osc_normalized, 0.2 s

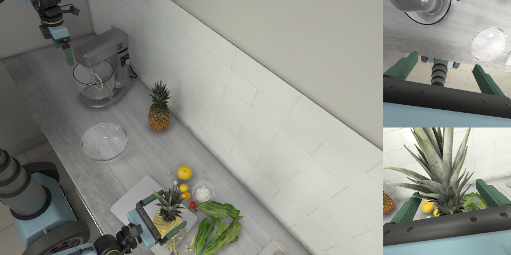R 417 -643 998, 100 -1 -4, -1 -100 0, 110. L 397 15 1164, 0 0 -100, 0 -100 0, 110. Camera 216 -851 1763, 46 43 -78, 77 -62 12

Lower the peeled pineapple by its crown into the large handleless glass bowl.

[0.005, -0.002, 0.005, 0.000, 0.000, 0.000, -1.00, 0.000, 0.000, 0.000, 0.000, 0.000, 0.000, -1.00]
